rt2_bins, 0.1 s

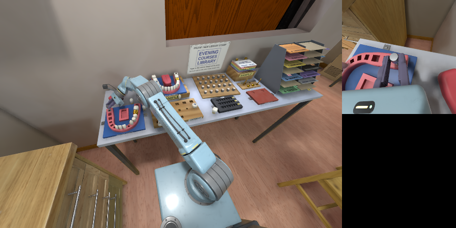R 619 436 990, -36 82 -44, 91 41 2, 19. Base. Head -14 51. Camera 14 166 1534, 61 -16 -78, -25 -97 0

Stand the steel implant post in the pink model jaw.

0 128 129 128 128 128 128 209 128 128 128 128 128
